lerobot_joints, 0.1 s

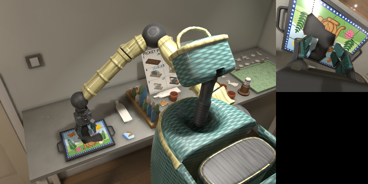R joints 120 -10 58 98 122 53 -98, 566 291 62, 0 0 -100, -10 99 0, 71. Torso joints 637. Base. Camera -345 460 1057, 68 -37 -63, -49 -87 -1
{"j1.pos": 120.4, "j2.pos": -9.6, "j3.pos": 57.6, "j4.pos": 97.7, "j5.pos": 121.6, "j6.pos": 53.4, "j7.pos": -98.1, "grip.pos": 63, "t1.pos": 637.5, "forward.pos": 0.0, "left.pos": 0.0, "turn_left.pos": 0.0}

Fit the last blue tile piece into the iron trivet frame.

{"j1.pos": 123.1, "j2.pos": -5.3, "j3.pos": 56.3, "j4.pos": 106.3, "j5.pos": 119.5, "j6.pos": 50.3, "j7.pos": -96.9, "grip.pos": 63, "t1.pos": 637.8, "forward.pos": 0.1, "left.pos": 0.0, "turn_left.pos": 0.0}
